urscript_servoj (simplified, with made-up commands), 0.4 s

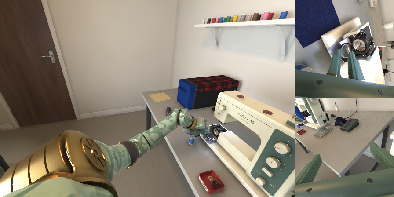R joints -52 33 58 117 -61 68 -104, 296 -452 157, 79 55 -26, 57 -82 0, 106. L joints 37 35 -2 78 -147 65 18, 670 428 67, 77 -17 -62, 39 -65 65, 15. Torso joints 250. Base. Head 63 27. Camera 145 81 554, 41 79 -46, 89 -46 0
right: servoj([-0.9022, 0.5717, 1.0127, 2.0455, -1.0695, 1.1849, -1.8098])
right: rq_move(10)
left: servoj([0.6460, 0.6104, -0.0374, 1.3575, -2.5714, 1.1261, 0.3100])
left: rq_move(220)
set_torso([0.250])
set_base([0.000, 0.000, 0.0000])
set_head([1.0939, 0.4760])

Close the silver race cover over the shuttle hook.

right: servoj([-0.9023, 0.5720, 1.0137, 2.0457, -1.0691, 1.1852, -1.8092])
left: servoj([0.7650, 0.6781, -0.1929, 1.2576, -2.5631, 1.2362, 0.8126])
left: rq_move(227)
